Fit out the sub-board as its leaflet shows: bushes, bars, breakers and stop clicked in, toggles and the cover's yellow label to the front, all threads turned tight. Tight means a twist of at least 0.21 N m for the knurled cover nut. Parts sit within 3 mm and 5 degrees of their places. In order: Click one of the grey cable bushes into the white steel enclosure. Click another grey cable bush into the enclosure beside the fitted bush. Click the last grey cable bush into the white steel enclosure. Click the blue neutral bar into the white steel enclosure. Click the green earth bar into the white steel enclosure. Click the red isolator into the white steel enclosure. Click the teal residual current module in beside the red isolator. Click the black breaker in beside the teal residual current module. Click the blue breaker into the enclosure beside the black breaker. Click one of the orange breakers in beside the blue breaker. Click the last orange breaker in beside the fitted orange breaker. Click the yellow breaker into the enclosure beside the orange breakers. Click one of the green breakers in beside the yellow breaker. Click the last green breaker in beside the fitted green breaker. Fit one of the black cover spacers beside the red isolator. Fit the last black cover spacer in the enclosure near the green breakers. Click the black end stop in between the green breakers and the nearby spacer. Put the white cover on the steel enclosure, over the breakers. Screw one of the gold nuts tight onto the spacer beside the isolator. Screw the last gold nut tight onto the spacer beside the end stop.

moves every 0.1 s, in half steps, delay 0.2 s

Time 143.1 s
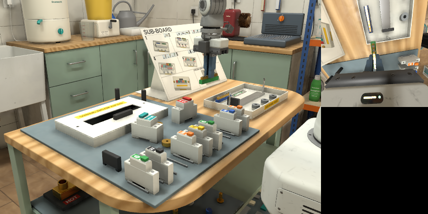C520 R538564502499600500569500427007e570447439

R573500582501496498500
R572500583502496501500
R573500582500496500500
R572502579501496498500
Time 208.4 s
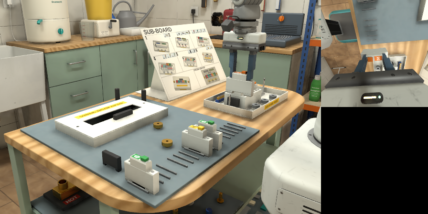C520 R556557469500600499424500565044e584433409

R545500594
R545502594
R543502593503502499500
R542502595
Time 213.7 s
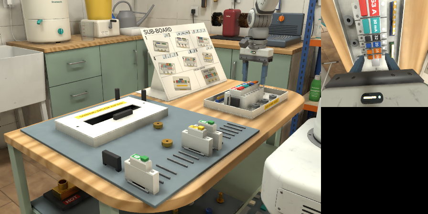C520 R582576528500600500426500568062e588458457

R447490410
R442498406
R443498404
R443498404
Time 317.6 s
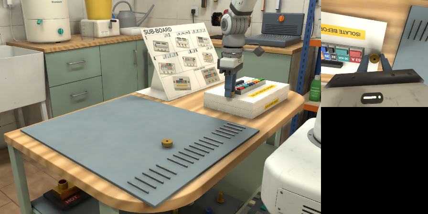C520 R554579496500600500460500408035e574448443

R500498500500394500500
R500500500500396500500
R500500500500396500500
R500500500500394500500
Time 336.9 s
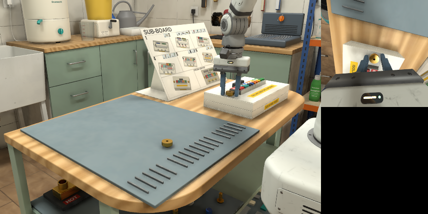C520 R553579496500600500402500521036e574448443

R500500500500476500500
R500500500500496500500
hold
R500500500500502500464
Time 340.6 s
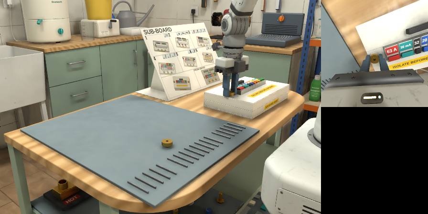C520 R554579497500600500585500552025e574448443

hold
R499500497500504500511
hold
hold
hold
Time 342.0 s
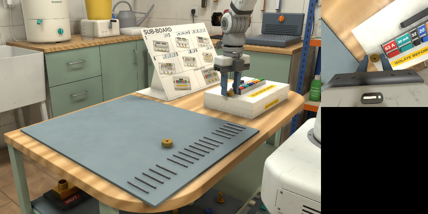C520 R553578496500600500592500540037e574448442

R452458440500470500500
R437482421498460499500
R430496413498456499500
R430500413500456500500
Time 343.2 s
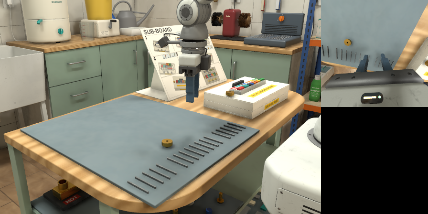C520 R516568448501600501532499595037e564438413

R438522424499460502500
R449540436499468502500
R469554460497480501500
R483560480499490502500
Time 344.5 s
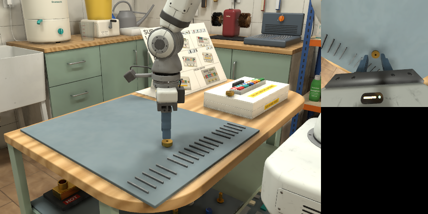C520 R499584427500600500495500600037e544446409

R504526504
R503530504
R502528501
R502520501
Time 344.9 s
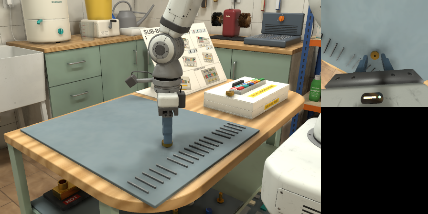C520 R500589427500600499495501600040e540449411

R500510500
hold
hold
hold
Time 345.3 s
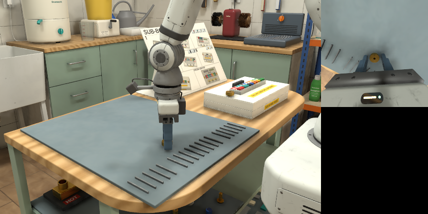C520 R500592428500600499495501600040e538450412

R500500500500500500460
hold
hold
hold
hold
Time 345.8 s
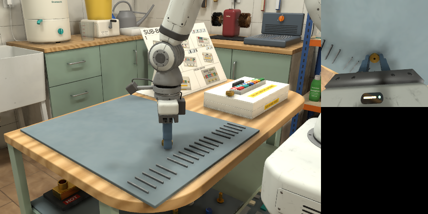C520 R500592428500600500495500600027e538450412

hold
R502492501
R502480501
R500460500
R500436500
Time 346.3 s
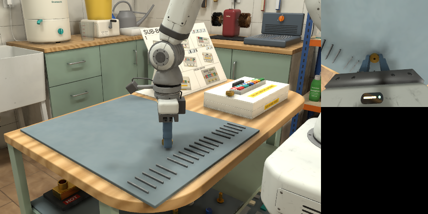C520 R500591428500600499495501600026e539450412

R503420504
R510414512501498498500
R524424528501492498500
R545446554500484500500
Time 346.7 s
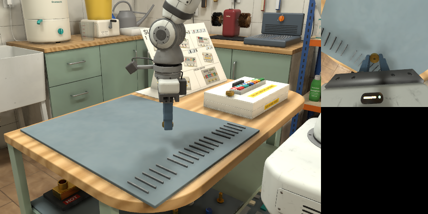C520 R501577428500600500495500600026e548444408

R560470573500480500500
R567488581500478500500
R570496582501476498500
R572498583501476498500
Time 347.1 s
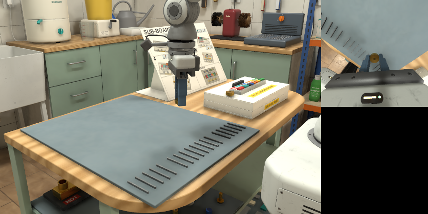C520 R512566442500600499481501598026e563438410

R572498583501476498500
R572498583500476500500
R571498585500476500500
R571498585501476498500
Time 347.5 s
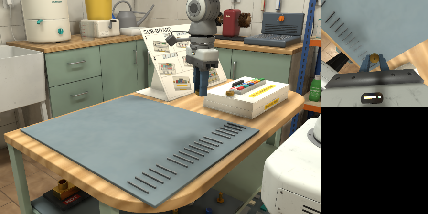C520 R527566460500600499464501593026e569438416

R571498585503474499500
R571498585503474499500
R572498583500476500500
R571498585500476500500
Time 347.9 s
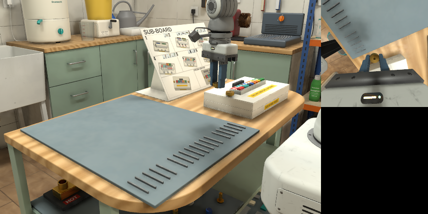C520 R543565478500600500447500585026e574439424

R571498585501476498500
R571498585501476498500
R571498585501476498500
R571498585502476501500
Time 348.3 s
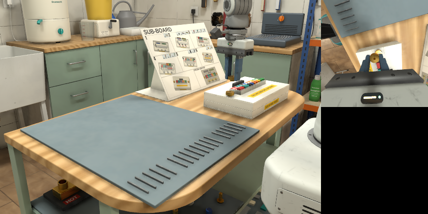C520 R558564496500600499433501574026e579442434

R570498582502476501500
R570498582501476498500
R570498582501476498500
R570498584500476500500
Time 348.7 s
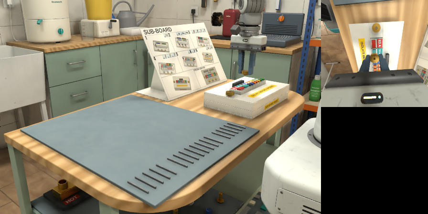C520 R571564512500600499422500562026e583446441

R572498583500476500500
R570498582500476500500
R568498579502478501500
R562498573503478499500
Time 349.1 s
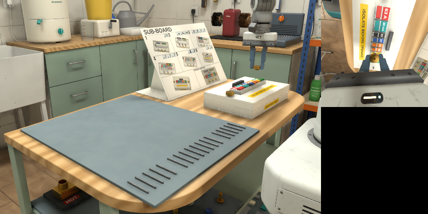C520 R588563532500600499411500545026e591455455

R548504556501484498500
R527514531500492500500
R510516512502496501500
hold
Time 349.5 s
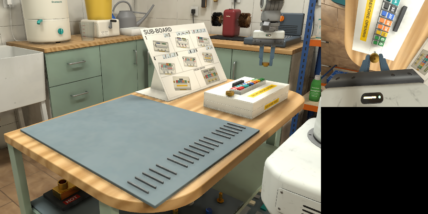C520 R597564544500600499406500535026e595462462

hold
R500500500
hold
hold
hold
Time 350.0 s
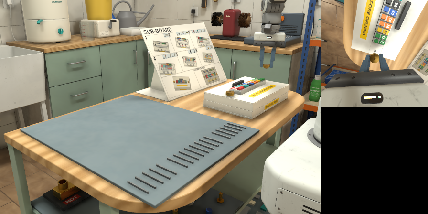C520 R598566545500600500406500534026e596464464

hold
R500506504
R499516506
R499530506
R498538504
R500536500
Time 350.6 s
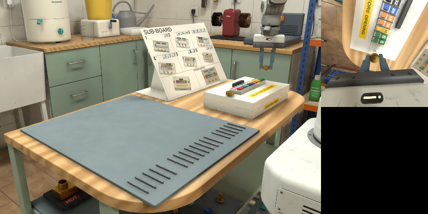C520 R598569546500600500406500534026e596466465

R500528500
R500520500
R500518500
R500516500
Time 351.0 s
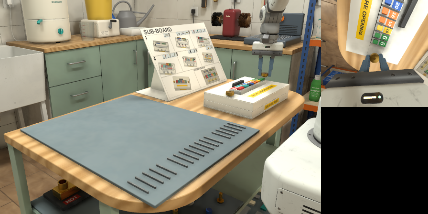C520 R598575546500600500406500534026e596468467

R500514500
hold
R500506500
hold
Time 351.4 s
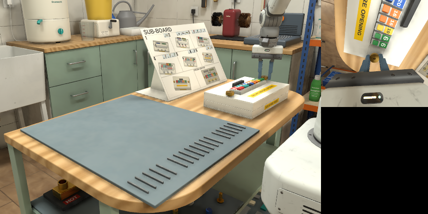C520 R598578546500600500406500534025e596470469

hold
R500506500500544500500
R500506500500590500500
R500506500500610500500
R500506500498612499500
R500506500498612499500
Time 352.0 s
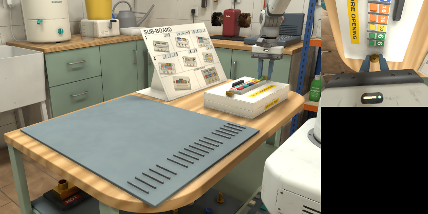C520 R598578546500600500428500570025e596470469

R500506500501612498500
R499506502501612498500
R499506502500612500500
R499506502500612500500
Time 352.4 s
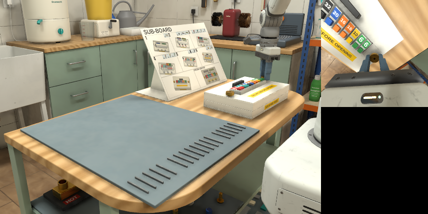C520 R598578546500600500502500600025e596470469

R499506502500612500500
R499506502500612500500
R498506504501612498500
R498506504501612498500
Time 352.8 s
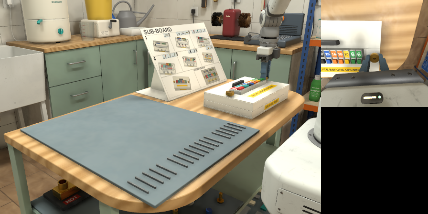C520 R598578546500600500575500566025e596470469

R500506504501612498500
R501506503501612498500
R501506503501612498500
R501506503501612498500
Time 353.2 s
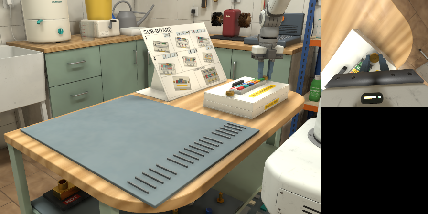C520 R598578546500600500600500490025e596470469

R501506503501612498500
R503506504501614498500
R503506504501614498500
R503506504501612498500
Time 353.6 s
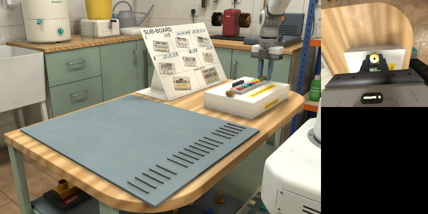C520 R598578546500600499561500420025e596470469

R504506502501612498500
R504506502501612498500
R502506501499612497500
R502506501499612497500
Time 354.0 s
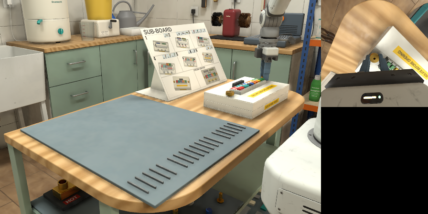C520 R598578546499600500482500402025e596470469

R502506501499612497500
R502506501499612497500
R502506501499604497500
R502504501501566498500
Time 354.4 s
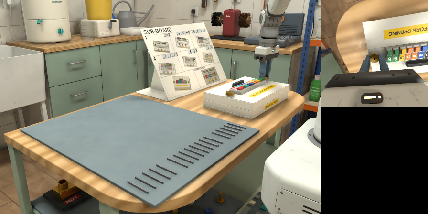C520 R598578546500600500416500446025e596470469

R500504500501526498500
hold
hold
R500506500500500500510
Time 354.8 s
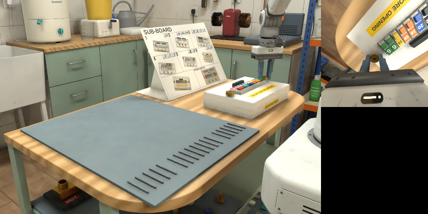C520 R598578546500600500401500483025e596470469

hold
hold
hold
R501498498501494498500
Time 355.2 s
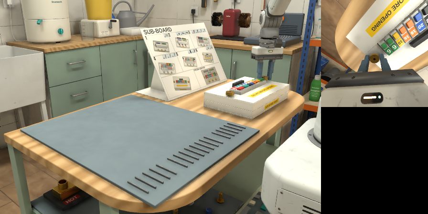C520 R598579546499600500401499483035e596470469

R502498501500458500500
R500498500500418500500
R500500500500398500500
R500500500500394500500
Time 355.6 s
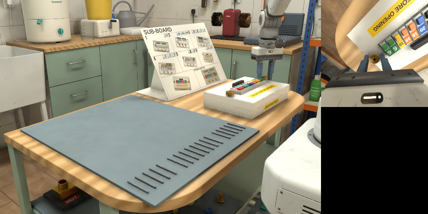C520 R598579546500600500407500462035e596470469

R502500501499394502500
R500500500499394502500
R500500500500394500500
R500498500500394500500
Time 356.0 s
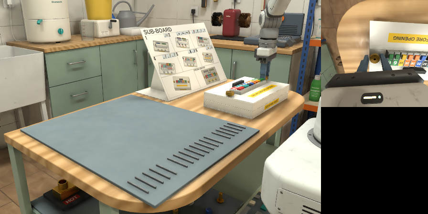C520 R598579546500600500452500412035e596470469

R500498500500396500500
R500500500499396502500
R500500500497394501500
R500500500500394500500
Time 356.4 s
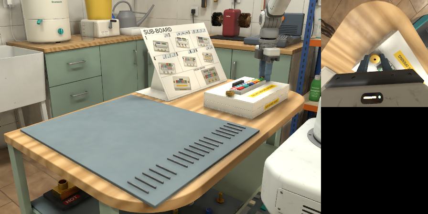C520 R598579546500600500528500404035e596470469

R501500498500394500500
R501500498500394500500
R500500500500396500500
R500500500499396502500
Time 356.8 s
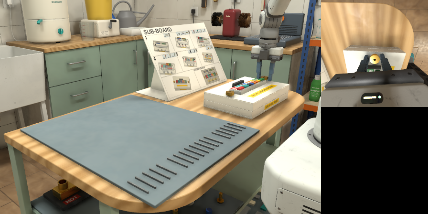C520 R598579546500600500588500452035e596470469

R500498500497394501500
R500500500500394500500
R500500500500394500500
R500500500500394500500
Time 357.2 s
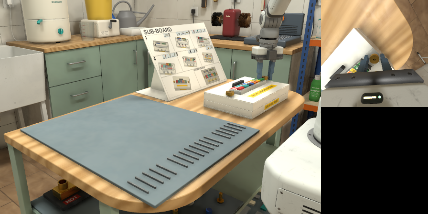C520 R598579546500600500593500537035e596470469

R500500500500396500500
R500500500499396502500
R500498500499394502500
R500500500500394500500
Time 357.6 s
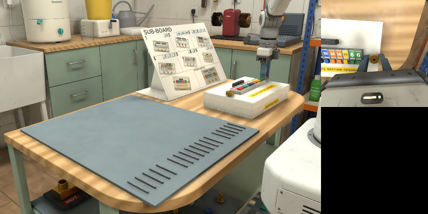C520 R598579546500600500539500592035e596470469

R500500500500394500500
R500500500500394500500
R501500498500396500500
R501500498500396500500
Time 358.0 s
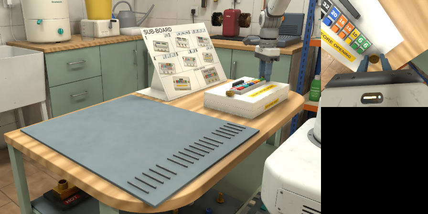C520 R598579546500600500472500596035e596470469

R500498500499394502500
R500500500499402502500
R500500500500438500500
hold
